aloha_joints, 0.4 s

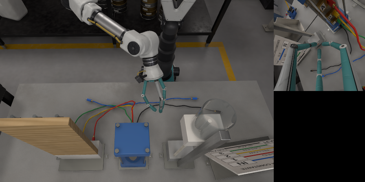R joints 110 49 -108 106 -108 51 45, 657 -109 1023, 60 23 -76, -71 -28 -65, 21, tips 0 -16 199, 15 9 199, -15 8 199. Torso joints 354. Base. Camera 980 -196 1738, -50 -2 -87, -4 100 0
[1.920, 0.852, -1.886, 1.847, -1.878, 0.887, 0.779, 0.12, 0.000, -0.016, 0.199, 0.015, 0.009, 0.199, -0.015, 0.008, 0.199, 0.354, 0.000, 0.000, 0.000]

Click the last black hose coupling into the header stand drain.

[1.803, 0.737, -1.892, 1.867, -1.927, 0.742, 0.696, 0.12, 0.000, -0.016, 0.199, 0.014, 0.008, 0.199, -0.015, 0.008, 0.199, 0.355, 0.000, 0.000, 0.000]
